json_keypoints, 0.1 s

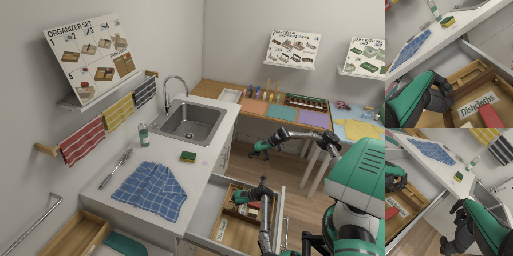R 505 -281 226, 0 1 -100, 98 19 0, 39, tips 15 9 116, 15 84 117, 6 43 74, -10 40 66, -22 39 59. L 538 -50 87, 1 -12 -99, -100 -1 -1, 3, tips 15 -38 124, 23 -56 125, 6 -56 125, -10 -43 56, -22 -42 51. Base. Camera 486 764 1164, 31 -74 -59, -92 -40 1
{"right": {"points": [504.8, -282.7, 346.4, 475.7, -286.8, 226.3, 534.1, -275.6, 226.5], "thumb": [14.9, 9.4, 115.7], "index": [15.4, 84.2, 116.7], "middle": [6.3, 43.5, 73.8], "ring": [-9.7, 40.3, 66.1], "little": [-21.7, 38.9, 59.1]}, "left": {"points": [536.6, -35.4, 206.1, 526.4, -50.5, 86.9, 549.7, -50.2, 87.2], "thumb": [14.8, -38.0, 124.1], "index": [23.3, -56.2, 124.9], "middle": [5.9, -56.5, 125.2], "ring": [-10.3, -42.9, 55.8], "little": [-21.9, -41.6, 51.1]}, "base": [0.0, 0.0, 0.000]}

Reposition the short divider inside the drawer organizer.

{"right": {"points": [504.8, -282.7, 346.4, 475.4, -286.8, 226.3, 534.3, -275.6, 226.5], "thumb": [15.6, 8.7, 115.8], "index": [15.7, 83.3, 116.3], "middle": [6.3, 43.8, 73.1], "ring": [-9.8, 40.2, 65.5], "little": [-21.5, 38.9, 59.1]}, "left": {"points": [534.0, -38.7, 201.9, 526.5, -51.1, 82.4, 546.8, -50.6, 82.8], "thumb": [16.8, -50.4, 119.9], "index": [22.1, -49.4, 122.2], "middle": [5.6, -50.3, 122.6], "ring": [-10.4, -43.2, 55.3], "little": [-21.2, -40.7, 51.9]}, "base": [-0.1, 0.0, 0.000]}
